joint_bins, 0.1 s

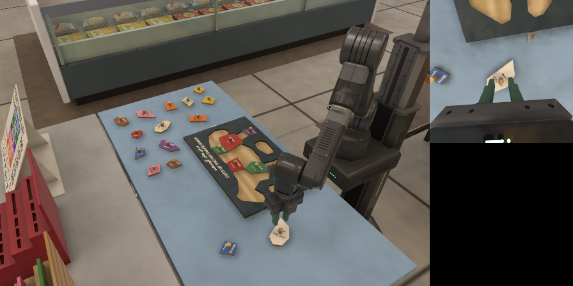R joints -28 43 88 0 50 -58, 528 179 66, 0 -1 -100, -100 6 0, 28. Torso joints 430. Base. Camera 1024 684 945, -36 -68 -64, -88 47 -1

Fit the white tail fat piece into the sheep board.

127 131 127 128 127 129 66 128 128 128 128
